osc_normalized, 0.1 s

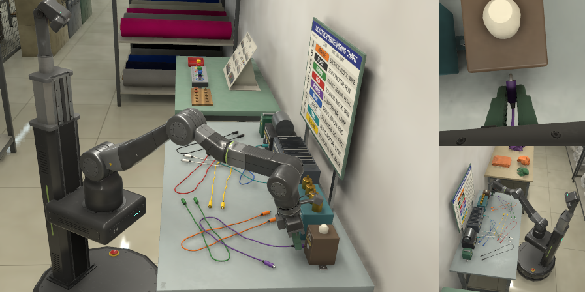R 844 -36 54, 25 16 -96, 53 -85 0, 11. Base. Camera 1137 -1179 921, -40 81 -43, 88 47 5

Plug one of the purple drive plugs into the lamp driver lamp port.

[0.014, 0.007, -0.001, 0.000, 0.000, 0.000, 1.00, 0.000, 0.000, 0.000]
